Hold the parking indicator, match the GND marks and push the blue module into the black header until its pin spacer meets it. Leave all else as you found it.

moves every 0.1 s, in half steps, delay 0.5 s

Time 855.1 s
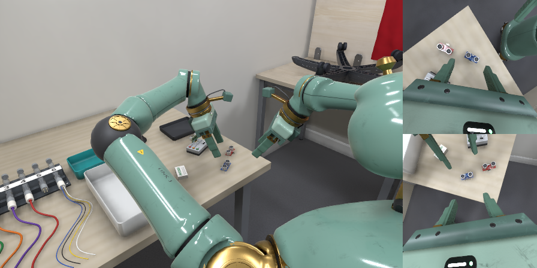C530 R538609412450584523542500591060e636574384 L510615421538592496487501401068e460566358

R471504507 L464486520501462498500
R471504507500500497500 L464492520501462498500
R472506506 L468496518501464498500
R472508506500500497500 L469496516503464500500
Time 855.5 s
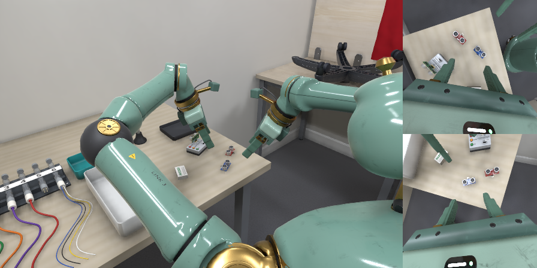C530 R531610413452585522542500591060e628574384 L503610425539592507516501401068e457565355

R474510507 L470500515500462500500
R475512506498502499500 L470504515500462500500
R477514507498502499500 L476508514503464500500e488510490
R478518505500500497500 L481510511503464500500
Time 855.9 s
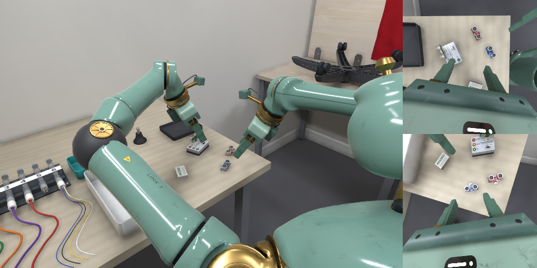C530 R525611415453586521542500591060e620575383 L495608430537591518543501410068e455565352

R480522502500500497500 L485516506501462498500
R489524501500500497500 L489518504501464498500
R494518501500500497500 L493512502501474498500
R498508499 L497506500501486498500
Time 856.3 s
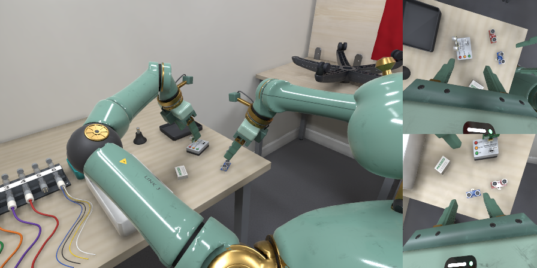C530 R519614417455587521542500591060e612577382 L488609434531591528566501425068e453565350

R500502500 L501502498500494500500
hold
hold
hold
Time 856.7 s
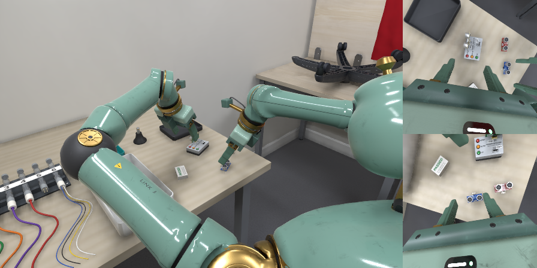C530 R516619418457588520542500591060e607580381 L486612435523591535583500445068e451567348

R505508504
R508518509
R508528512
R507534511
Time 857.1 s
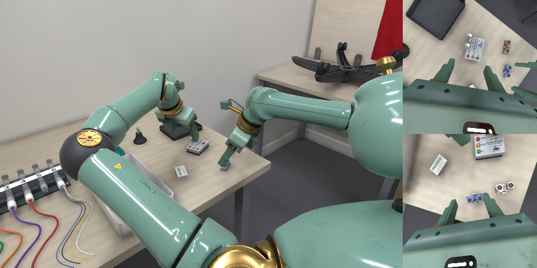C530 R516620418458588520542500591060e606580381 L486613435522591536586500449068e450567347

R505526507
R503514500
R501504498
hold
hold
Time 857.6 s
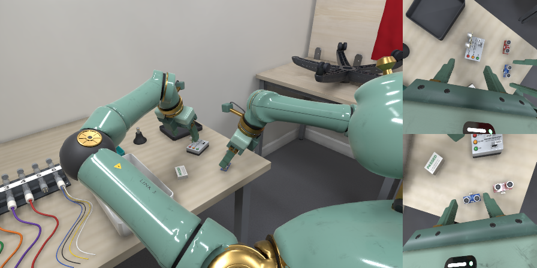C530 R517624420457588520542500591060e607583382 L486613435522591536586500449068e450567347

hold
R500500497
R500504497
R500506497
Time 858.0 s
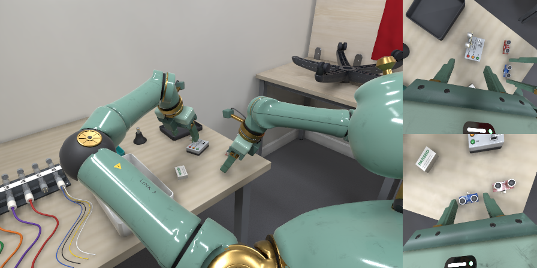C530 R518628421458588520542500591060e608585383 L486613435522591536586500449068e450567347

R500508500
R500508500
R501510498
R500498500
hold
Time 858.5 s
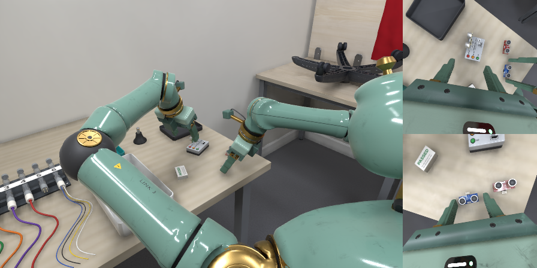C530 R517629421458588520542500591060e608586383 L486613435522591536586500449068e451567347

hold
hold
hold
hold
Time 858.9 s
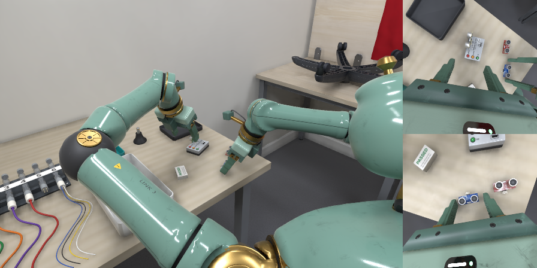C530 R517629421457588521542499591060e608586383 L486613435522591536586500449068e450567347

R501498498500500500470
hold
hold
hold
hold
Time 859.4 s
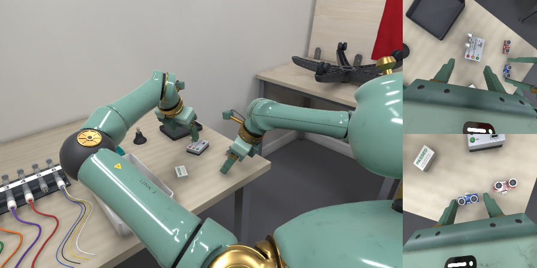C530 R517629421458588520542500591060e608586383 L486613435522591536586500449068e451567347

hold
R501478498503498500500
R501460498507492498500 L501500498
R501460498515484491500
R502470501522478489500 L503500497
R500478503524476489500 L501502496
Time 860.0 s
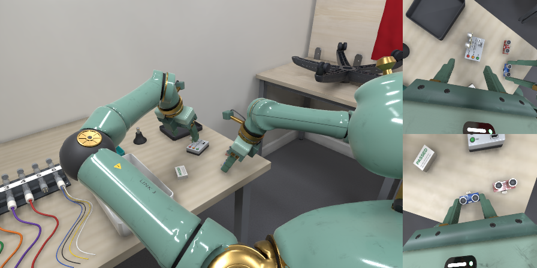C530 R517629421458588520542500591044e608586383 L486613435522591536586500449068e450567347

R502478501524474486500
R502480501524474486500 L501498496
R502480501526474487500 L503498497
R503482503524474489500 L503500497
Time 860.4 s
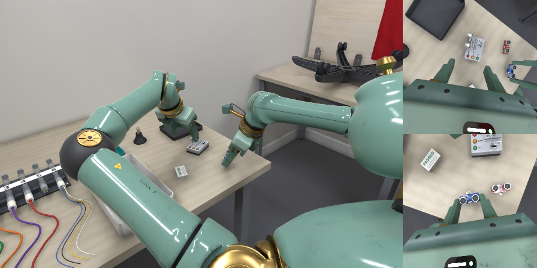C530 R518624421458588521538496592044e607583382 L486613435522591536586500449068e450567347

R503482503524474489500 L501500496
R503484503524476489500 L501498496
R503486503526476487500 L501498496
R502486504524474486500
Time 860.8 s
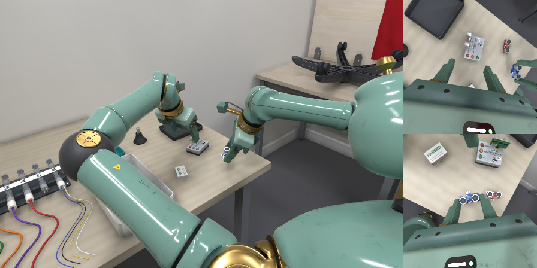C530 R518619421463588530516474595044e606580381 L486614435522591536586500449068e450567347

R502486504524474486500 L501500496
R502488504524474489500e510488500
R503490505524474489500e514490501 L503500497
R503490505524474489500e512500504 L503500497
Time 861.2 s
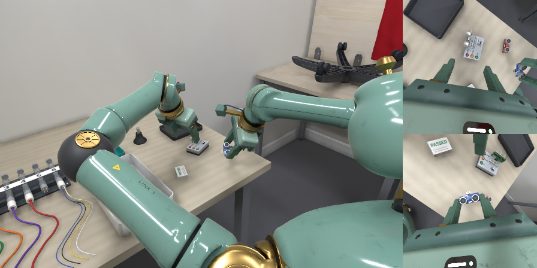C530 R518615422463585539495456590044e607578381 L486614434522591536586500449068e450567347

R502492504523476488500 L501500496
R502492504524476489500 L501500496
R502490504526474487500
R503494505526474487500 L501502498
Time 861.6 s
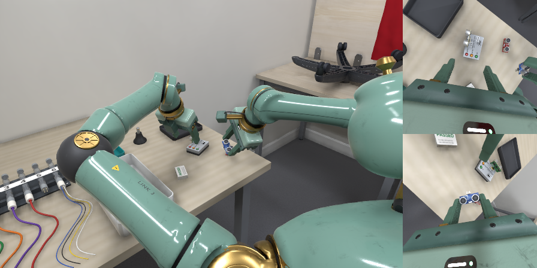C530 R519613423464580547473443577044e609577381 L486614434522591536586500448068e450567346

R502494504524474489500 L501502498
R502494504523474488500
R501494506523476488500 L503500500
R501496506524476489500
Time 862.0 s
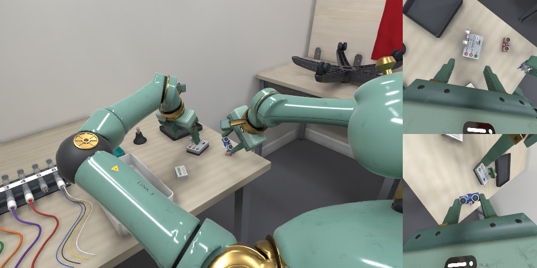C530 R519611425461575554454434559044e611577382 L487614433522591536586500448068e449567346

R502498507524474489500 L501502498
R501498506526474487500
R501498506524474489500 L501502498
R501498506524474489500
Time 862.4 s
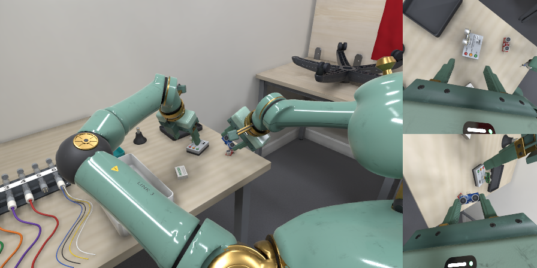C530 R520610426457569559438430536044e615578383 L487615433522591536586500449068e449567346

R501498506524474489500 L503500500
R499500504526474487500 L501500498
R499500507526476487500 L501502498
R498500506523476488500
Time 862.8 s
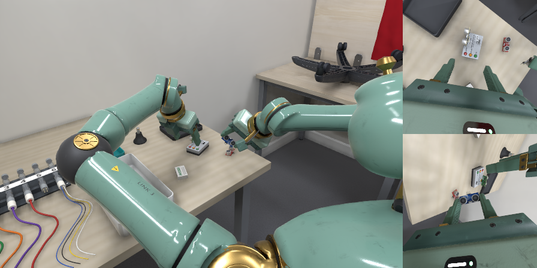C530 R520610428452562562427433510044e618580384 L487616433522591536586500449068e449568346

R498500506523474488500e514500501 L500500500500502500500
R499502504524474489500 L501500498
R499502504524474489500 L503502500
R496504505524474489500
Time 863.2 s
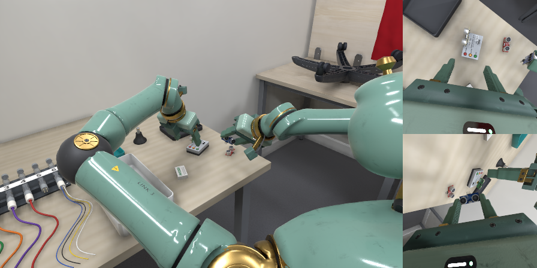C530 R520610429445555562421441483044e621582385 L487616433522591536586500448068e449568346

R497504507526474487500 L500500500
R496504505523474488500 L500500500
R495502503523474488500 L501502498
R493504505524474489500 L501502498
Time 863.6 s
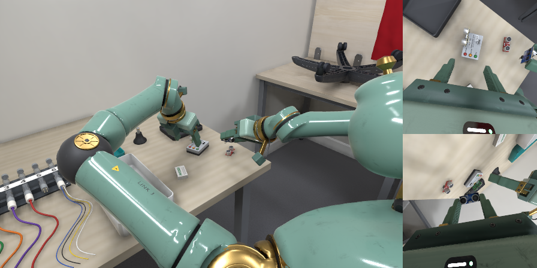C530 R519610430439551561421452461044e624583386 L487617433522591536585500448068e449568347

R493504505524476489500
R493506505526474487500 L502500501
R495504503523476488500 L502500501
R496502502515484491500 L501500498
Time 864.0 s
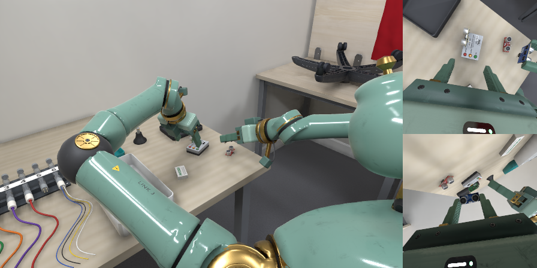C530 R518612432431546556428471437044e627584386 L488617434522591536585500448068e450568347

R497500500509490495500
R498500499
hold
hold
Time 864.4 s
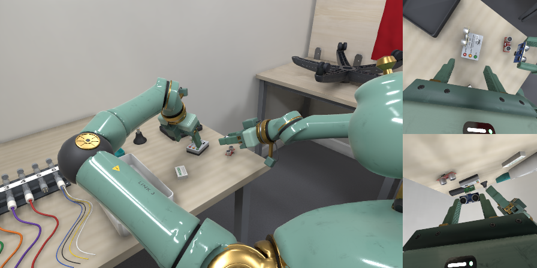C530 R517613433425543551441491420044e627583386 L488618434522591536585500448068e450568347

hold
L505516507
L509534515
L512548520
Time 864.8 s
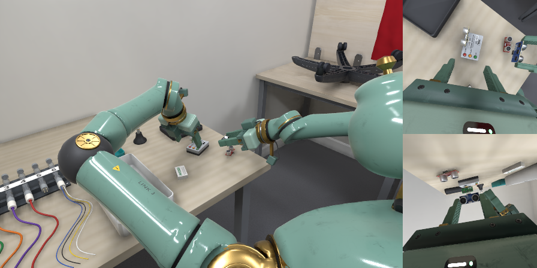C530 R516614434423542547448500415044e627581385 L488618434522591536585500448068e450568347

L513550518
L510538513
L507520508
L503506503
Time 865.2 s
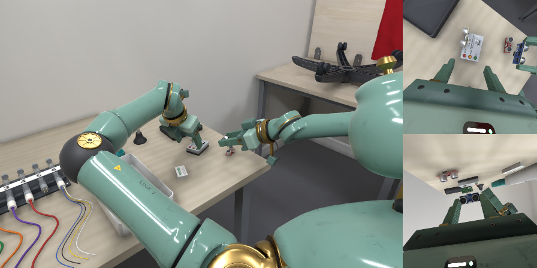C530 R516614434423542547448500415044e627581385 L489621435522591536585500448068e450569348

hold
hold
L501498498500500500467
hold
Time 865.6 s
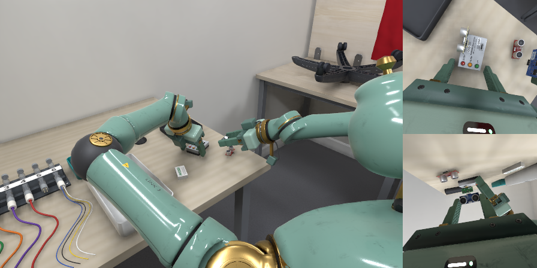C530 R516614434423542547447500415044e627581385 L491630438522591536585500448068e452571352

hold
hold
hold
hold
L508494491
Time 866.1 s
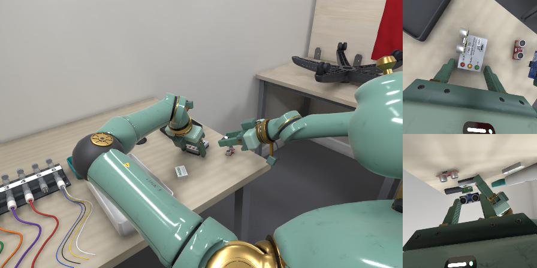C530 R516614434423542547448500415044e627581385 L491630439522591536585500448063e452572353

R497498500 L514492483
R488502508 L520494475e492500488
R475508518500500497500 L525500472502500501500e492500488
R462514531498500496500 L519504479e493502492
R458510533 L509502489
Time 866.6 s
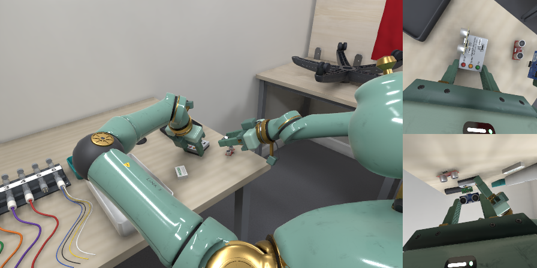C530 R516614434423542547447500415044e627581385 L491630439522591536585500448049e452572353

R468510523498502499500 L504502495
R483510512
R495504503 L501502498
hold
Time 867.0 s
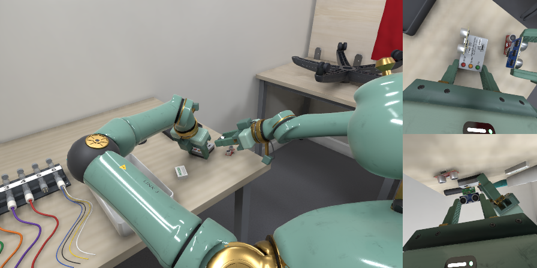C530 R513615436423543547448500415044e623581385 L495630434522591536585500448049e451571351

R501500498
hold
hold
hold
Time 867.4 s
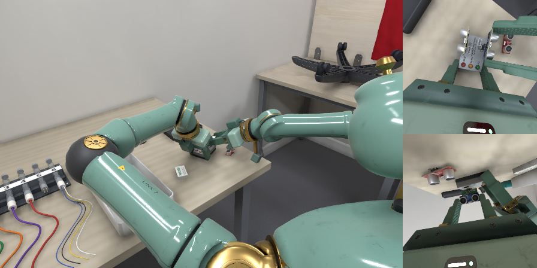C530 R506617442424545547447500415044e612583384 L497630433522591536585500448049e450571350

R503500500500498500500
R506502499502496501500
R503502500
R501502498
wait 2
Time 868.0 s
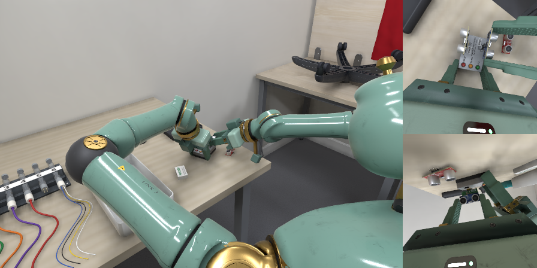C530 R506618442424545547447500415044e612583384 L497630433522590536585500448049e450572350

R500498500
hold
hold
hold
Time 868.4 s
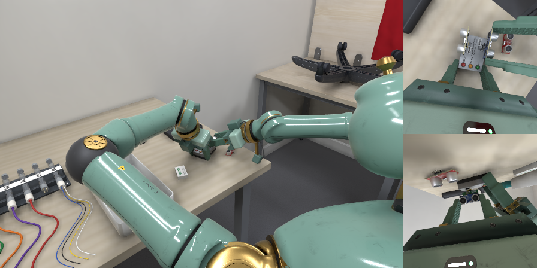C530 R507618442423544546449500414044e613584384 L497630433522590536585500448049e450572350

hold
R498500499
R498502499
R501504498501500498500
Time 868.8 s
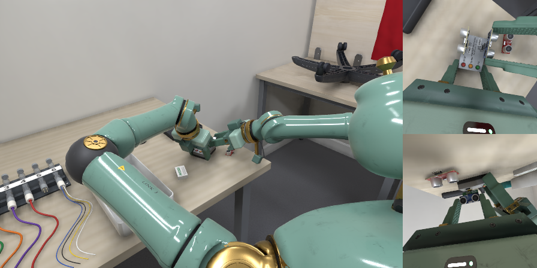C530 R507618442423544546448500414044e613584384 L497630433522590536585500448049e450572350

R501504498
R500504500
R500506500
R500508500
R500510500500500500500
R500514500
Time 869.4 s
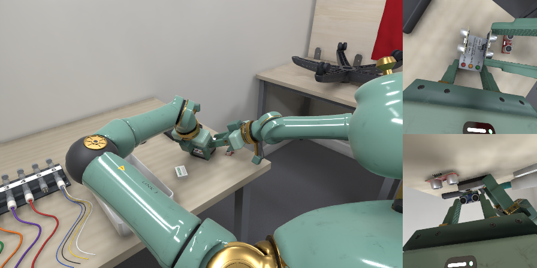C530 R507619442423544546449501414044e613584384 L497630433522590536585500448049e450572350

R500514500
R500514500
hold
R500506500
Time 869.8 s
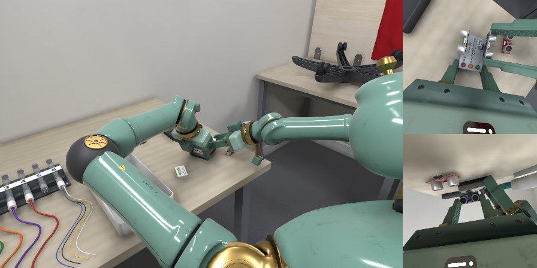C530 R507620442423544546449501414044e613585384 L497630433522591536586500448049e451571351

R500500500
hold
hold
L500498500500500500500
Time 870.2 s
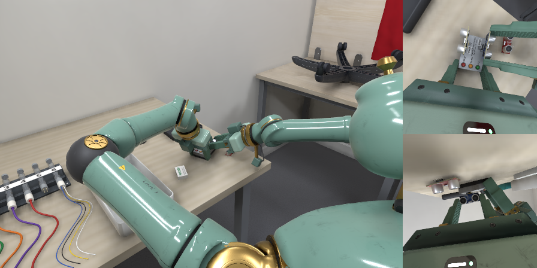C530 R507621442423543546449500414044e613586384 L497630433522591536586500448049e451571351

hold
hold
hold
R500500500500500500510 L501498498500500500519
hold
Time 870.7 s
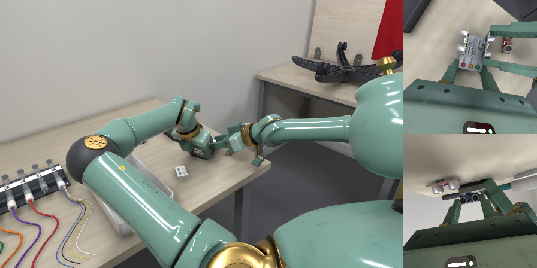C530 R507621442423544546449501414044e613586384 L497630433522591536585500448049e450572350

hold
hold
hold
L498500499
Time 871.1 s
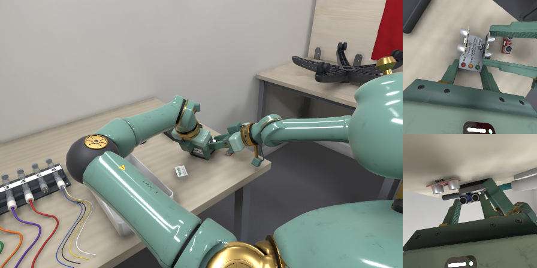C530 R507621442423544546449501414044e613586384 L497630433522591536585500448055e451571351

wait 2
L501498498
R503498497
R513490490 L496482492
R528480481 L491460482
R538466474 L487436472
R545456472 L485422467
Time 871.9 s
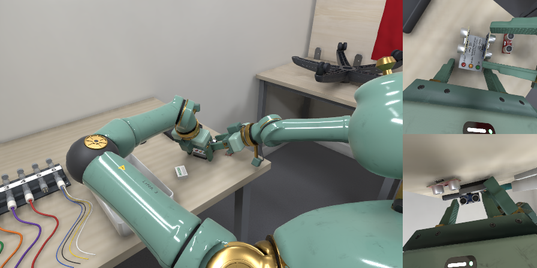C530 R507621442423544546449500414054e613586384 L496630433522591536585500448068e450571351

R547448471 L482416468
R544446471 L482416468e494480472
R532458477 L486434476
R517476485 L491462485
